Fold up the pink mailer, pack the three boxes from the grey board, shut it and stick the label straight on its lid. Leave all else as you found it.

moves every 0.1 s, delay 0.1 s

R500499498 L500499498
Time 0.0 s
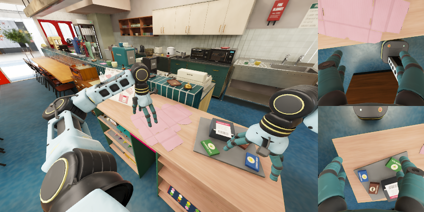C534 R576587301500600500431500572112t519434631i519566631m481566631r481434631e598544228 L482586355500600500569500427112t519566631i519434631m481434631r481566631e417559324 E547534

B500502500
B499507501
B497515502
B495523503
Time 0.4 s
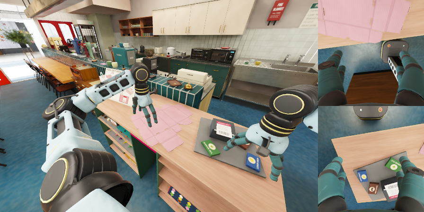C534 R576587301499600500431500572112t519434631i519566631m481566631r481434631e597544229 L481586355500600500569500428112t519566631i519434631m481434631r481566631e416559325 E547534

B494530504
B493536505
B492542505
B491547506
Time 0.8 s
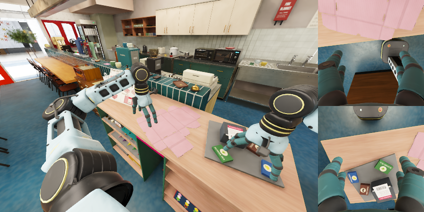C534 R576586301500600500431500572112t519434631i519566631m481566631r481434631e600544227 L481586355500600500569500428112t519566631i519434631m481434631r481566631e419559323 E547534

B491551506
B490555507
R499500499 B489558508
B488560508
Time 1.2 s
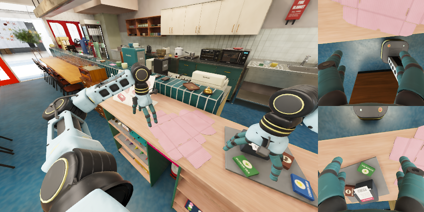C534 R576587301500600500431500572112t519434631i519566631m481566631r481434631e600544226 L481586355500600500569500428112t519566631i519434631m481434631r481566631e420559323 E547534

B488561508
B489561508
B489560507
B489558507
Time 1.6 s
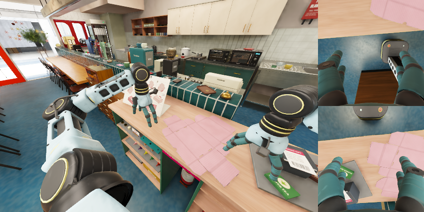C534 R576586301500600500431500572112t519434631i519566631m481566631r481434631e601544226 L482586354500600500569500427112t519566631i519434631m481434631r481566631e420559322 E547534

B489555507
B490552507
B491548506
B492543506
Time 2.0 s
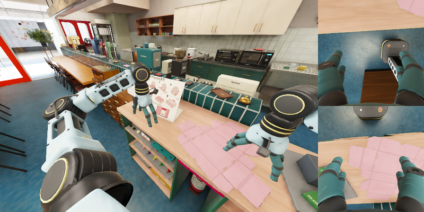C534 R577587301500600500431500572112t519434631i519566631m481566631r481434631e601544226 L482586354500600500569500427112t519566631i519434631m481434631r481566631e420559322 E547534

B493537505
L501499498 B495530504
B496523503
B497516502
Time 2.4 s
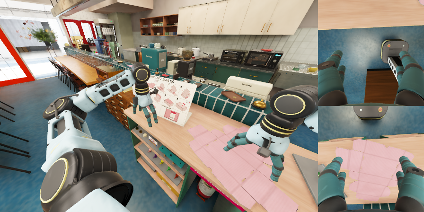C534 R577586300500600500431500572112t519434631i519566631m481566631r481434631e600544226 L482587354500600500569500427112t519566631i519434631m481434631r481566631e419559323 E547534

B498509501
hold
hold
hold
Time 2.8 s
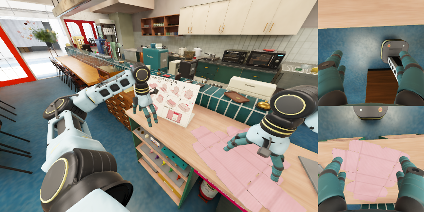C534 R577587300500600500431500572112t519434631i519566631m481566631r481434631e599544228 L482586354500600500569500427112t519566631i519434631m481434631r481566631e418559324 E547534

hold
hold
hold
hold
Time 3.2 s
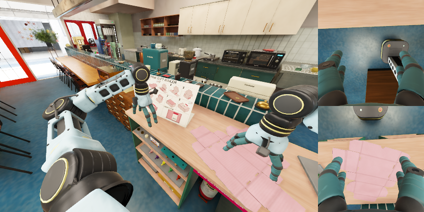C534 R576587301500600500431500572112t519434631i519566631m481566631r481434631e598544228 L482587355500600500569500428112t519566631i519434631m481434631r481566631e417559324 E547534

hold
E499500
E486502
E461507
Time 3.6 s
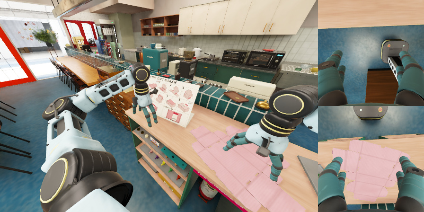C534 R576587301500600500431500572112t519434631i519566631m481566631r481434631e598544229 L481586354500600500569500428112t519566631i519434631m481434631r481566631e417559324 E546534

E428512
E396518
E371522
E357524
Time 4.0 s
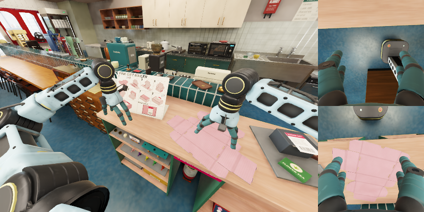C538 R542585325500600500408500539112t519434631i519566631m481566631r481434631e590542267 L433585337500600500592500460112t519566631i519434631m481434631r481566631e386558284 E524538

E355524
E366523
E388519
E419514
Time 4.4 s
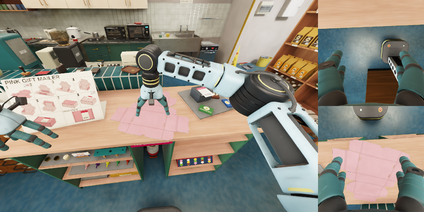C543 R486583333500600500401500487112t519434631i519566631m481566631r481434631e558540308 L387583288500600500599500513112t519566631i519434631m481434631r481566631e374556219 E493543

hold
hold
hold
hold
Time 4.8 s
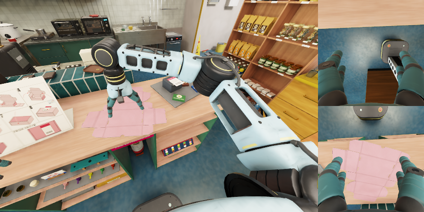C545 R464582328500600500406500466112t519434631i519566631m481566631r481434631e540539319 L377582263500600500594500534112t519566631i519434631m481434631r481566631e379555192 E480545

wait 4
R501500500500502501500
R500501502500507502500
R499502505500515504500
R498504508499524506500e505511503
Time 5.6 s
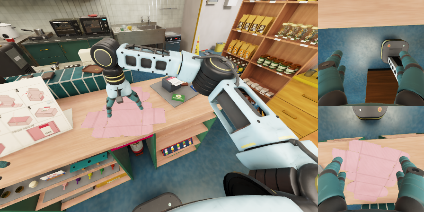C545 R464583329499600500405499470112t519434631i519566631m481566631r481434631e540540319 L377582263500600500594500534112t519566631i519434631m481434631r481566631e379555192 E480545

R498506512498532509500e508517505
R498507516497541511500e510522506
R498508520496549513500e513524506
R498509524494556514500e515525505
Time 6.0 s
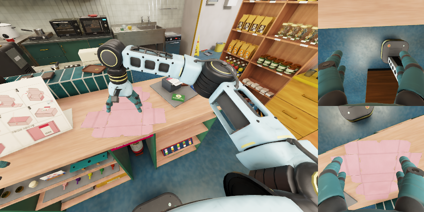C545 R462585333490599499401490506112t519434631i519566631m481566631r481434631e543546321 L377582263500600500594500534112t519566631i519434631m481434631r481566631e379555192 E480545

R500510528491563516500e517526505
R502511532488568517500e521528504
R506511536485572519500e524531502
R510512540483575520500e524532501
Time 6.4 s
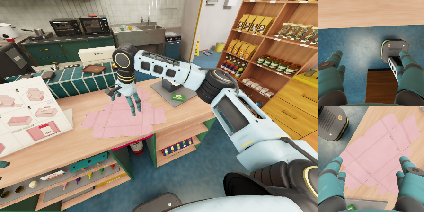C545 R461587341475597502424480561112t519434631i519566631m481566631r481434631e548552322 L377582263500600500594500534112t519566631i519434631m481434631r481566631e379555192 E480545

R514512543481577521500e526531499
R518513544479578522500e526532497
R523512545477577523500e526532495
R527512545476574523500
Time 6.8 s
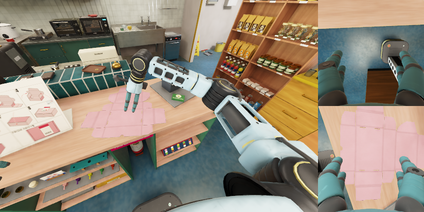C545 R465592356458590512511492599112t519434631i519566631m481566631r481434631e558565322 L377582263500600500594500534112t519566631i519434631m481434631r481566631e379555192 E480545

R530512543477570524500
R532512541478565523500
R533511538480560523500
R532510534482554522500
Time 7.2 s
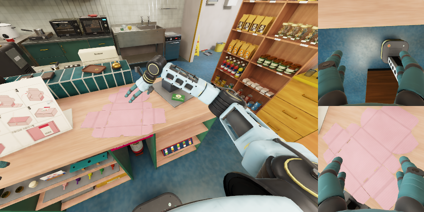C545 R472595369450583524570522568112t519434631i519566631m481566631r481434631e564571320 L377582263500600500594500534112t519566631i519434631m481434631r481566631e379555192 E480545

R530508529484547520500
R527506523487539517500
R523504518490531514500
R518504513493523510500
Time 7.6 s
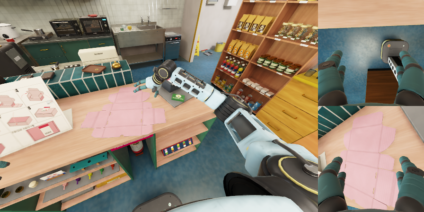C545 R482598379449578536586548517112t519434631i519566631m481566631r481434631e570576317 L377582263500600500594500534112t519566631i519434631m481434631r481566631e379555192 E480545

R512502508496514507500
R506501504498507504500
R503500501
hold
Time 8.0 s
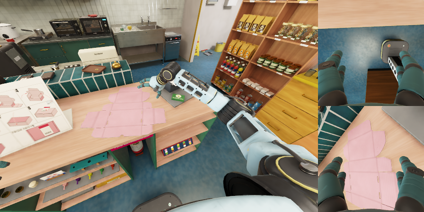C545 R486599383449576542582557497112t519434631i519566631m481566631r481434631e573578316 L377582263500600500594500534112t519566631i519434631m481434631r481566631e379555192 E480545

hold
hold
hold
hold
R502499499
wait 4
L499500499501501500500
L495501499502502499500
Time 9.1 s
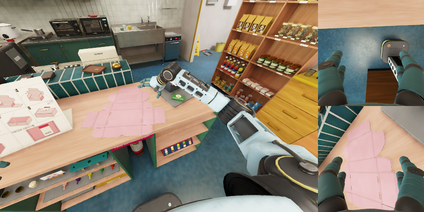C545 R486599383449575542582557496112t519434631i519566631m481566631r481434631e573578316 L377582263500600500594500534112t519566631i519434631m481434631r481566631e379555192 E480545

L490502500504504499500
L483504500507506498500
Re499501500 L477507501510509498500e504515492
L471511501512512498500e505521491
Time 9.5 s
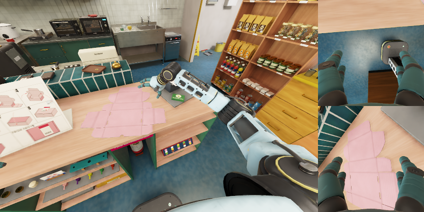C545 R486599383449575542582557496112t519434631i519566631m481566631r481434631e573578316 L373583263502600505596497529112t519566631i519434631m481434631r481566631e379556190 E480545

L467516503515516499500e506527492
R501499499 L465522506517520499500e507533495
L464529510520523501500e508539499
L466536517522527503500e509544505
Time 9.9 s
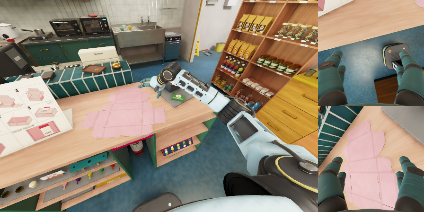C545 R486599383449575542582557496112t519434631i519566631m481566631r481434631e573578316 L361590265508597523599491507112t519566631i519434631m481434631r481566631e382567187 E480545

L471544527523531505500e509548514
L479549540524536509500e509550525
L489551556525541513500e510550537
L502549573526545517500e511548549
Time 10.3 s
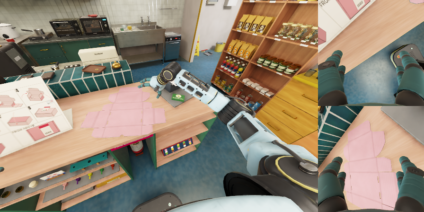C545 R486599383449575542582557496112t519434631i519566631m481566631r481434631e573578316 L353602274513591540597497474112t519566631i519434631m481434631r481566631e384578191 E480545

L516543590527549522500e511542561
L531532605527553527500e512533571
L545519616527556533500e513522579
L560507621527559538500e514509584
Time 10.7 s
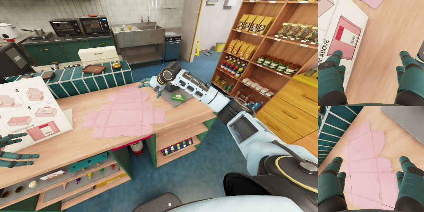C545 R486599383450575542582557496112t519434631i519566631m481566631r481434631e573578316 L357616303521580556567530432112t519566631i519434631m481434631r481566631e387592208 E480545

L576500618525562540500e516497584
L586496608522564542500e517486581
L588491595519563543500e518477575
L583488581518560544500e519471568
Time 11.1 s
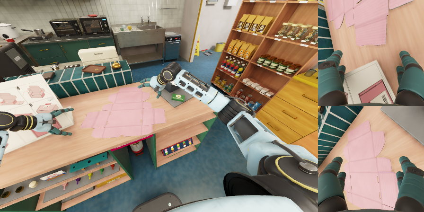C545 R486599383449575542582557496112t519434631i519566631m481566631r481434631e573578315 L383617343528576558482564425112t519566631i519434631m481434631r481566631e393591240 E480545

L573483568517556544500e519466560
L560479556515551543500e519463552
L548477545513545542500e518463544
L536477537511539538500e518464537
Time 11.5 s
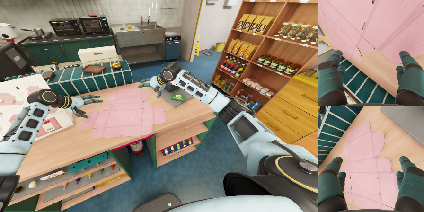C545 R486599383449575542582557496112t519434631i519566631m481566631r481434631e573578315 L402613362526579555425553460112t519566631i519434631m481434631r481566631e397583254 E480545

L525478529509532534500e516468529
L517481522507525527500e514474522
L511484515505518521500e511480515
L506489509504511513500
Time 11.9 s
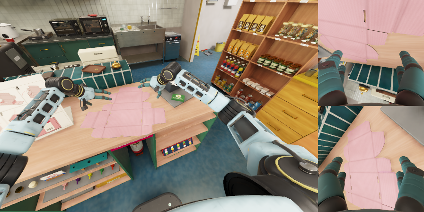C545 R486599383449575542582557496112t519434631i519566631m481566631r481434631e573578315 L410607371516582555403523494112t519566631i519434631m481434631r481566631e401573264 E480545

L503493504502506507500
L501497500
hold
hold
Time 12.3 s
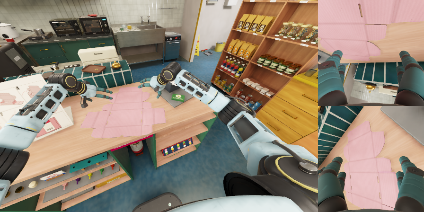C545 R486599383449575542582557496112t519434631i519566631m481566631r481434631e573578315 L411605373513582556401514502112t519566631i519434631m481434631r481566631e403570266 E480545

hold
hold
L500499497
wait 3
R500501499 L501501498
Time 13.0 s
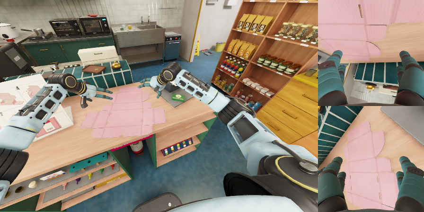C545 R486599383449575542582557496112t519434631i519566631m481566631r481434631e573578315 L411605373513582556401514502112t519566631i519434631m481434631r481566631e403570266 E480545

R500512499 L500512498
R499525499 L499525498
R498535499 L499535498
R498539498 L499538499
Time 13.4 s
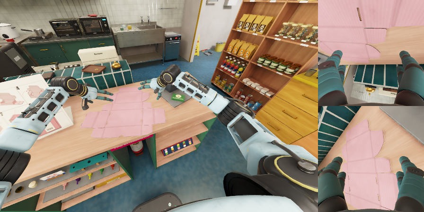C545 R486603383449575542582557496112t519434631i519566631m481566631r481434631e573579315 L411609373513582556401515502112t519566631i519434631m481434631r481566631e403571266 E480545

R499535498 L499535498
R500529498 L499529497
R500523497 L500523496
R500517496 L501517494500499500500
